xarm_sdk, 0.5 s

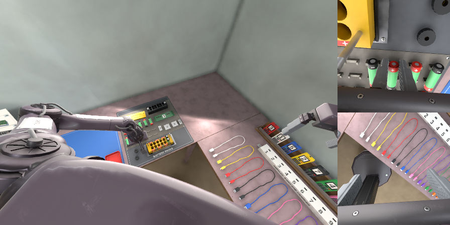R 418 -324 1256, 0 0 -100, 0 -100 0, 110. L 359 317 830, 18 18 -97, -69 72 1, 17. Base. Head 20 54. Camera 123 25 1608, 54 20 -81, 34 -94 0
right.set_servo_cartesian([418.0, -324.2, 1255.7, -180.0, 0.1, 0.0])
right.set_gripper_position(850)
left.set_servo_cartesian([358.6, 316.6, 830.3, 179.6, 14.8, -136.1])
left.set_gripper_position(130)
base.move(0.0, 0.0, 0.0)
head.move(20.1, 54.4)

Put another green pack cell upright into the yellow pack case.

right.set_servo_cartesian([417.6, -324.3, 1256.0, -180.0, 0.0, 0.0])
left.set_servo_cartesian([367.0, 296.1, 890.4, 194.7, 5.2, -117.2])
left.set_gripper_position(80)
base.move(0.1, -0.1, 0.0)
